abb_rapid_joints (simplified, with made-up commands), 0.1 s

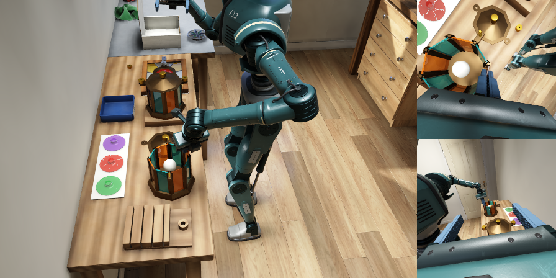R joints 19 32 13 124 -60 85 -40, 347 -160 388, 3 100 -7, 100 -3 8, 110. L joints 76 105 -95 118 -73 58 -61, 307 406 141, 17 -37 -91, -91 -42 0, 2. Torso joints 497. Base. Camera 286 1304 1033, -4 -73 -69, -100 6 0
T_ROB_R: MoveAbsJ [18.5,31.7,13.2,124.0,-60.4,84.6,-39.9], v10, fine, tool0;
T_ROB_R: g_MoveTo 110.0;
T_ROB_L: MoveAbsJ [75.9,105.1,-94.9,118.3,-73.5,58.1,-60.7], v10, fine, tool0;
T_ROB_L: g_MoveTo 2.2;
Set_torso [496.7];
Set_base [0.0,0.0,0.0];

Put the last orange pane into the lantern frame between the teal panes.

T_ROB_R: MoveAbsJ [18.5,31.7,13.2,124.1,-60.5,84.5,-39.8], v10, fine, tool0;
T_ROB_L: MoveAbsJ [74.7,104.2,-96.5,117.5,-74.2,55.6,-61.3], v150, fine, tool0;
T_ROB_L: g_MoveTo 3.9;
Set_base [-0.2,0.2,0.0];
